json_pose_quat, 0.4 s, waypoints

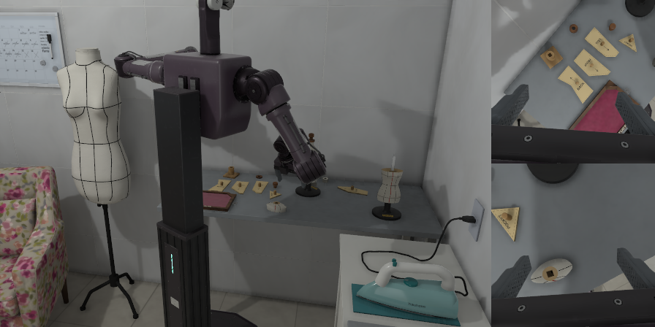R 412 -119 140, 37 3 -93, 8 -100 0, 109. L 400 333 392, 35 -15 -92, -43 -90 -1, 110. Base. Camera -967 -1039 816, 71 61 -34, 65 -76 0
{"right": {"position": [0.412, -0.119, 0.140], "rotation": [0.006, -0.981, -0.040, -0.191], "gripper": 0.109}, "left": {"position": [0.400, 0.333, 0.392], "rotation": [0.037, 0.957, -0.217, 0.191], "gripper": 0.110}, "base": [0.000, 0.000, 0.000]}

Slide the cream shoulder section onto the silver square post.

{"right": {"position": [0.367, -0.071, 0.071], "rotation": [0.026, -0.972, -0.159, -0.170]}, "left": {"position": [0.401, 0.333, 0.392], "rotation": [0.036, 0.957, -0.217, 0.191]}}
